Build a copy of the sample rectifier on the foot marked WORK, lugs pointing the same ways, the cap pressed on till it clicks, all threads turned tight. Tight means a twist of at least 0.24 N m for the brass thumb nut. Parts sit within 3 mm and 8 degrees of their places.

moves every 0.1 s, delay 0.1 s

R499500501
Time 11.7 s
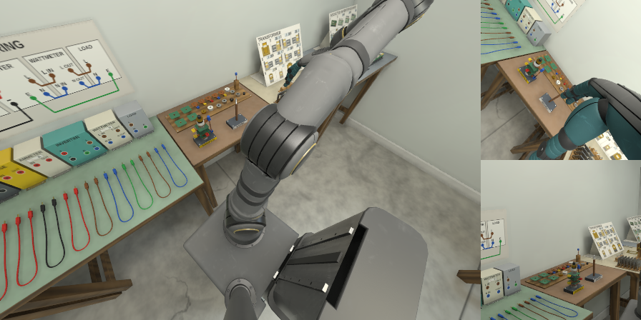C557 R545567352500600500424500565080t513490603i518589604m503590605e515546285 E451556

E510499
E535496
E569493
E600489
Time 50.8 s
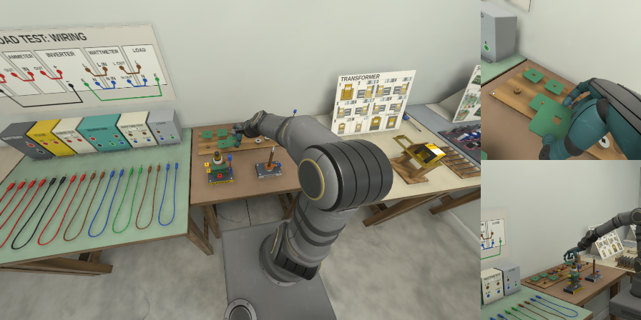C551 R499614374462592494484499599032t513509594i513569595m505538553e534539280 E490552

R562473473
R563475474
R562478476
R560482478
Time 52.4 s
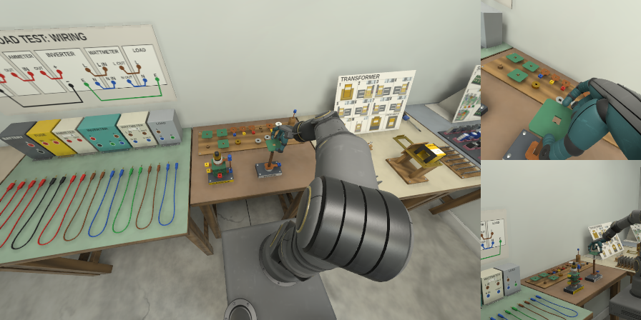C551 R533605360461592494484500599032t513509594i513569595m505538553e531539268 E490552

hold
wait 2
R501502500
R501505500
R501510500
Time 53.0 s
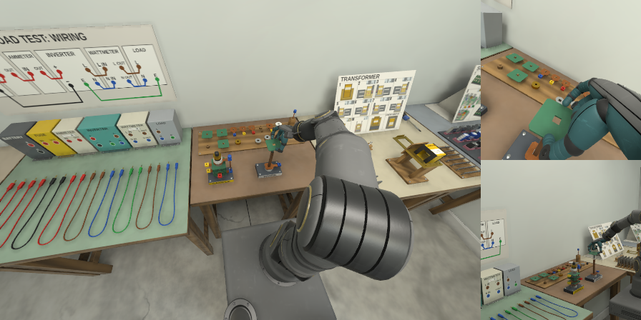C551 R533605360461592494484500599032t513509594i513569595m505538553e531539269 E490552

R500514500
R500516501
R500517501
R500518501
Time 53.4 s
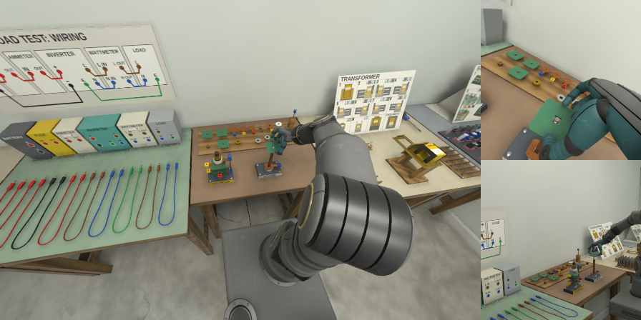C551 R533610360461592494484500599032t513509594i513569595m505538553e532539270 E490552

R501519500
R501519500t501504500i500496500
R501520500
R500523501
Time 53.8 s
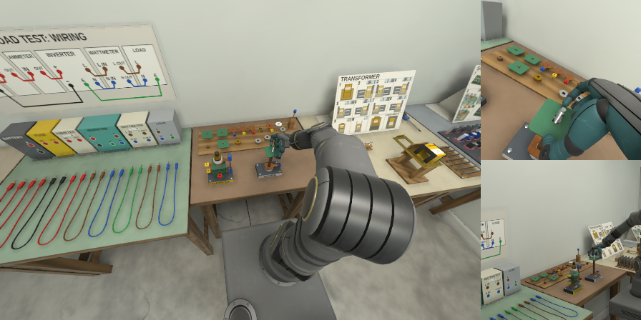C551 R534616360461592494484500599031t513509594i513569595m505538553e534539273 E490552

R500528501
R500533501
R500537501
R500539500
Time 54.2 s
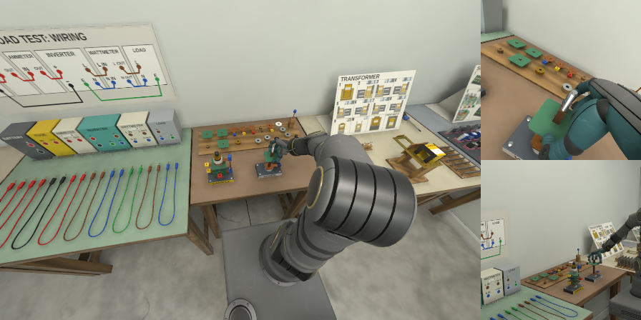C551 R533625360461592494484500599031t514509594i513569595m505538553e537539278 E490552

R500537500
R500531500
R500523500
R500514500
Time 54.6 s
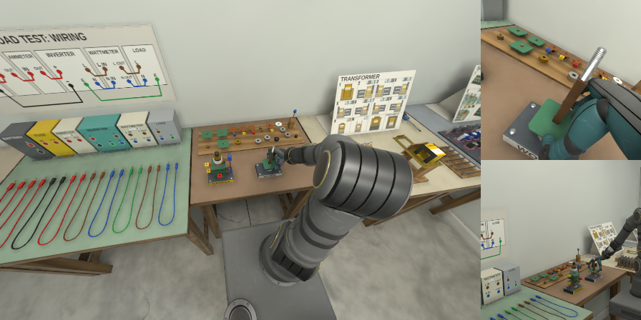C551 R533637360461592494484500599032t514509594i513569595m505538553e541540285 E490552

hold
hold
hold
hold
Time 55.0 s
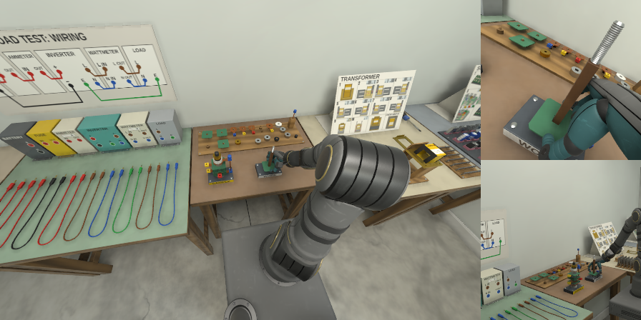C551 R533639360461592494484500599032t514509594i513569595m505538553e542541286 E490552

Rt501504500i500497501
Rt500501504i499502506m500500501
Rt499494509i499513509m500499504
Rt499485509i499518508m500500505
Rt499482505i500516503m500498507
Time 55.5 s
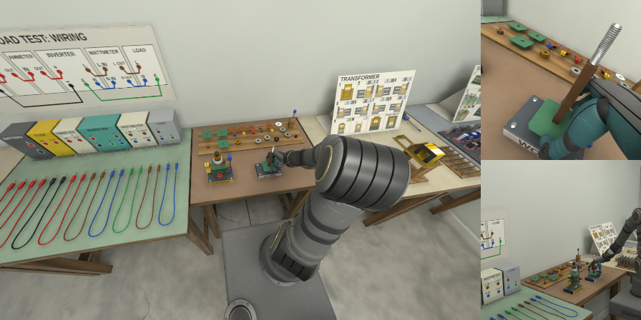C551 R533639360461592494484500599043t513504603i512581604m505537556e542541286 E490552

Rt500487501i501507500m500499506
Ri501502500m500500505
Rt500498500i501501500
Rt500498500
